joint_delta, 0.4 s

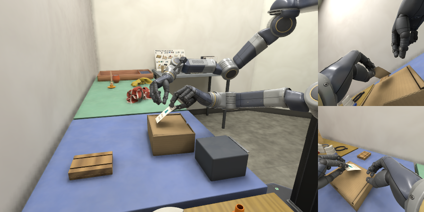R joints 28 48 -41 53 80 -53 -18, 672 -130 133, 3 64 -77, 95 22 22, 7, tips 15 36 125, 24 58 126, 6 58 126, -10 40 66, -21 39 59. L joints 0 42 -80 59 -63 -69 107, 649 -25 146, 87 12 -47, -48 2 -88, 0, tips 15 -38 124, 23 -50 125, 6 -52 125, -10 -41 61, -21 -40 55. Torso joints 580. Base. Camera 832 635 374, -18 -93 -32, -98 19 -1

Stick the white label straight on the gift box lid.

R425505506456491559510499t500500500i500500500m500500500r500500500l500500500 L465482518454493473579500t500496499i500501500m500501499r500500501l500500500 B500500500
